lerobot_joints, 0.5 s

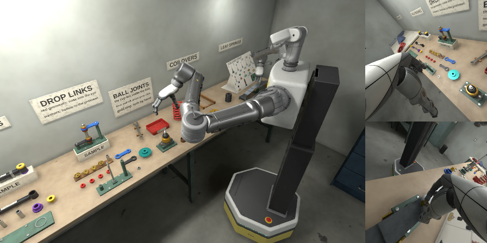R joints 26 93 -66 57 145 -87 -141, 288 -748 83, 0 -1 -100, -12 99 -1, 5, tips 17 36 122, 19 66 123, 7 48 68, -11 47 60. L joints 64 71 -46 129 62 -115 108, 588 341 369, 0 0 -100, -67 -74 0, 104, tips 9 10 133, 25 -112 135, 6 -113 135, -11 -113 131. Torso joints 710. Base. Camera 27 1125 987, 41 -69 -60, -88 -48 -5
{"right_j1.pos": 25.5, "right_j2.pos": 93.1, "right_j3.pos": -65.6, "right_j4.pos": 57.3, "right_j5.pos": 144.9, "right_j6.pos": -86.7, "right_j7.pos": -141.5, "right_grip.pos": 5, "right_thumb_x.pos": 17.3, "right_thumb_y.pos": 36.2, "right_thumb_z.pos": 122.3, "right_index_x.pos": 19.1, "right_index_y.pos": 66.4, "right_index_z.pos": 123.2, "right_middle_x.pos": 6.9, "right_middle_y.pos": 48.2, "right_middle_z.pos": 67.9, "right_ring_x.pos": -10.9, "right_ring_y.pos": 46.6, "right_ring_z.pos": 60.5, "left_j1.pos": 64.1, "left_j2.pos": 71.3, "left_j3.pos": -46.4, "left_j4.pos": 128.6, "left_j5.pos": 62.0, "left_j6.pos": -115.4, "left_j7.pos": 107.5, "left_grip.pos": 100, "left_thumb_x.pos": 8.8, "left_thumb_y.pos": 9.9, "left_thumb_z.pos": 133.1, "left_index_x.pos": 24.9, "left_index_y.pos": -112.4, "left_index_z.pos": 134.9, "left_middle_x.pos": 6.5, "left_middle_y.pos": -112.6, "left_middle_z.pos": 135.3, "left_ring_x.pos": -11.3, "left_ring_y.pos": -113.2, "left_ring_z.pos": 131.3, "t1.pos": 709.7, "forward.pos": 0.0, "left.pos": 0.0, "turn_left.pos": 0.0}

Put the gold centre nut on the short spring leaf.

{"right_j1.pos": -2.4, "right_j2.pos": 99.9, "right_j3.pos": -45.0, "right_j4.pos": 64.8, "right_j5.pos": 166.2, "right_j6.pos": -64.1, "right_j7.pos": -115.5, "right_grip.pos": 0, "right_thumb_x.pos": 17.3, "right_thumb_y.pos": 48.7, "right_thumb_z.pos": 117.8, "right_index_x.pos": 20.5, "right_index_y.pos": 56.0, "right_index_z.pos": 118.7, "right_middle_x.pos": 6.9, "right_middle_y.pos": 47.6, "right_middle_z.pos": 68.3, "right_ring_x.pos": -10.9, "right_ring_y.pos": 46.4, "right_ring_z.pos": 60.5, "left_j1.pos": 64.3, "left_j2.pos": 71.3, "left_j3.pos": -46.4, "left_j4.pos": 128.4, "left_j5.pos": 62.1, "left_j6.pos": -115.6, "left_j7.pos": 107.5, "left_grip.pos": 100, "left_thumb_x.pos": 8.8, "left_thumb_y.pos": 9.9, "left_thumb_z.pos": 133.1, "left_index_x.pos": 24.9, "left_index_y.pos": -112.4, "left_index_z.pos": 134.9, "left_middle_x.pos": 6.5, "left_middle_y.pos": -112.6, "left_middle_z.pos": 135.3, "left_ring_x.pos": -11.3, "left_ring_y.pos": -113.2, "left_ring_z.pos": 131.3, "t1.pos": 708.4, "forward.pos": 0.1, "left.pos": 0.0, "turn_left.pos": 0.0}
